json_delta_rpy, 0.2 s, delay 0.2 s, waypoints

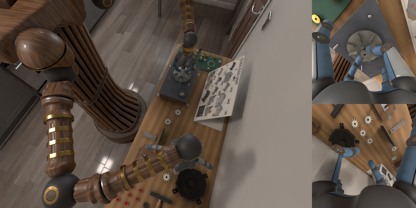R 632 -436 1136, 0 0 -100, 10 99 0, 44, tips 0 -32 179, 146 0 157, 0 32 179, -146 0 157. L 577 162 989, 0 -1 -100, 100 -3 0, 23, tips 0 22 177, 115 0 177, -4 -21 176, -116 0 177. Base. Camera 558 -538 1938, -11 39 -91, 98 22 -2

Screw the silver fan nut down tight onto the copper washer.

{"right": {"position": {"x": -0.2, "y": -0.1, "z": 0.1}, "rotation": {"roll": -0.1, "pitch": 0.2, "yaw": -0.2}, "grip": 0.22, "thumb": {"thumb_x": 0.0, "thumb_y": 0.6, "thumb_z": 0.0}, "index": {"index_x": 0.0, "index_y": 0.0, "index_z": -0.1}, "middle": {"middle_x": 0.0, "middle_y": -0.6, "middle_z": 0.4}, "ring": {"ring_x": -0.1, "ring_y": 0.0, "ring_z": -0.1}}, "left": {"position": {"x": 10.8, "y": 14.9, "z": 27.1}, "rotation": {"roll": 0.0, "pitch": 0.0, "yaw": -0.6}, "grip": 0.14, "thumb": {"thumb_x": 0.0, "thumb_y": 1.7, "thumb_z": 0.7}, "index": {"index_x": 30.4, "index_y": 0.0, "index_z": -19.3}, "middle": {"middle_x": 4.3, "middle_y": -0.2, "middle_z": 1.7}, "ring": {"ring_x": -30.2, "ring_y": 0.0, "ring_z": -19.8}}, "base": {"forward": -0.1, "left": 0.0, "turn_left": 0.0}}
